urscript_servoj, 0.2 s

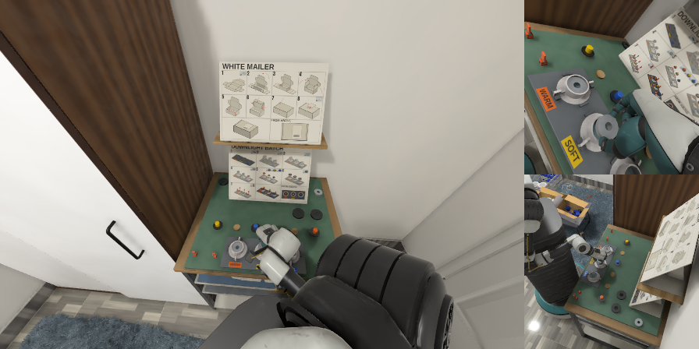R joints -29 10 128 -7 -64 26, 288 -288 73, 0 0 -100, 95 -30 0, 25, tips 15 19 124, 15 73 125, 6 45 63, -10 43 56, -22 42 51. Torso joints 444. Base. Head -43 42. Camera 50 -61 754, 54 -50 -67, -68 -73 0
servoj([-0.5085, 0.1721, 2.2332, -0.1178, -1.1244, 0.4556])
rq_move(189)
set_thumb([0.015, 0.019, 0.124])
set_index([0.015, 0.073, 0.125])
set_middle([0.006, 0.045, 0.063])
set_ring([-0.010, 0.043, 0.056])
set_little([-0.022, 0.042, 0.051])
set_torso([0.444])
set_base([0.000, 0.000, 0.0000])
set_head([-0.7487, 0.7316])

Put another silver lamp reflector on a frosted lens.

servoj([-0.5113, 0.1686, 2.2215, -0.1208, -1.1102, 0.4554])
rq_move(229)
set_thumb([0.016, 0.033, 0.122])
set_index([0.016, 0.059, 0.122])
set_ring([-0.010, 0.042, 0.056])
